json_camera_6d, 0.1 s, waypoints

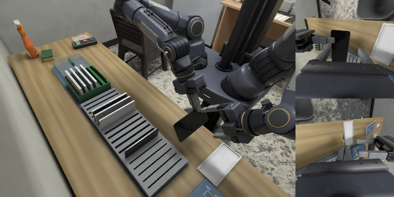R 178 36 635, 37 89 25, 51 3 -86, 3. L 214 82 586, -44 13 89, 46 88 10, 89. Base. Camera 1449, 2 -68 -73
{"right": {"position": [0.178, 0.036, 0.635], "rotation": [0.775, -0.449, 0.445, 0.510, 0.028, -0.860], "gripper": 0.003}, "left": {"position": [0.214, 0.082, 0.586], "rotation": [0.769, -0.455, 0.449, 0.462, 0.881, 0.103], "gripper": 0.089}, "base": [0.000, 0.000, 0.000]}

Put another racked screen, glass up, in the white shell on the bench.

{"right": {"position": [0.205, 0.027, 0.645], "rotation": [0.771, -0.457, 0.442, 0.461, -0.078, -0.884], "gripper": 0.000}, "left": {"position": [0.201, 0.074, 0.600], "rotation": [0.769, -0.455, 0.448, 0.441, 0.886, 0.144], "gripper": 0.089}, "base": [0.000, 0.000, 0.000]}
